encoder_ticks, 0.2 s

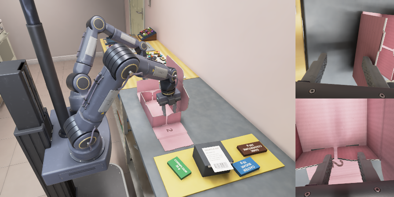R joints -17 32 4 96 -28 56 -54, 484 -98 82, 12 0 -99, 99 1 12, 44. L joints 24 29 8 89 6 65 -21, 473 276 67, 0 -50 -87, -1 -87 50, 61. Torso joints 466. Base. Camera 135 -818 708, 25 79 -56, 95 -31 0
1857,2412,2092,3146,1725,2680,1430,44,2325,2375,2137,3064,2116,2793,1814,61,466,0,0,2048

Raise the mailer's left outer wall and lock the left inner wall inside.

1866,2429,2091,3148,1730,2671,1424,45,2334,2376,2156,3070,2155,2801,1804,90,465,0,0,2048
